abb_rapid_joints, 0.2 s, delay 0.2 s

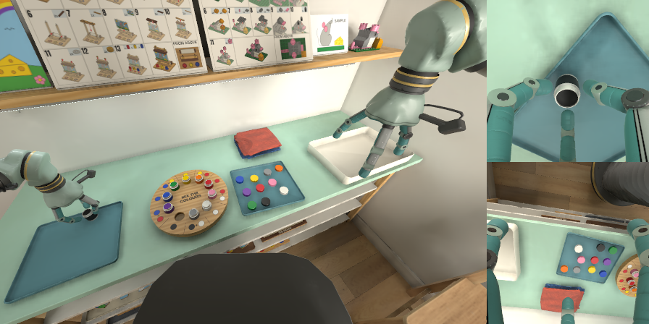R joints 110 56 -82 108 -125 141 91, 423 -305 1114, 0 0 -100, 0 100 0, 142, tips 0 -82 147, 71 41 147, -71 41 147. L joints 74 75 -89 81 -118 90 -107, 431 567 826, 0 0 -100, 7 -100 0, 42, tips 0 29 147, 25 -15 147, -25 -15 147. Torso joints 342. Base. Camera 107 0 1381, 72 -1 -69, -1 -100 0
T_ROB_R: MoveAbsJ [110.3,56.5,-82.0,108.4,-125.4,141.2,91.2], vmax, fine, tool0;
T_ROB_R: g_MoveTo 142.1;
T_ROB_R: Set_thumb [0.0,-81.8,146.7];
T_ROB_R: Set_index [70.7,40.8,146.7];
T_ROB_R: Set_middle [-70.7,40.8,146.7];
T_ROB_L: MoveAbsJ [74.3,75.4,-88.7,80.8,-118.2,90.0,-107.0], vmax, fine, tool0;
T_ROB_L: g_MoveTo 42.1;
T_ROB_L: Set_thumb [0.0,28.8,146.7];
T_ROB_L: Set_index [25.3,-14.6,146.6];
T_ROB_L: Set_middle [-25.1,-14.6,146.7];
Set_torso [342.4];
Set_base [0.0,0.0,0.0];

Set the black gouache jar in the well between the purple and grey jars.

T_ROB_L: MoveAbsJ [72.8,74.9,-88.7,80.2,-117.6,88.0,-106.3], vmax, fine, tool0;
T_ROB_L: g_MoveTo 42.2;
T_ROB_L: Set_thumb [0.0,28.8,147.0];
T_ROB_L: Set_index [24.8,-14.2,147.1];
T_ROB_L: Set_middle [-25.5,-14.1,147.1];
Set_base [0.2,0.0,0.0];
